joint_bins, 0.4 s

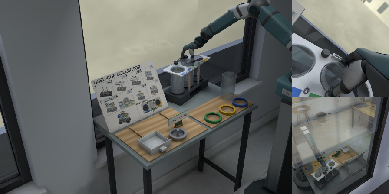R joints 91 51 79 12 6, 72 -704 221, 7 -3 -100, -10 -99 2, 78, tips 15 -2 125, 21 93 127, 4 90 126. Torso joints 734. Base. Camera 1557 540 1077, -58 -64 -50, -73 68 -3

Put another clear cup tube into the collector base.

128 123 132 129 128 214 128 119 127 128 129 128 128 137 129 128 128 128 128
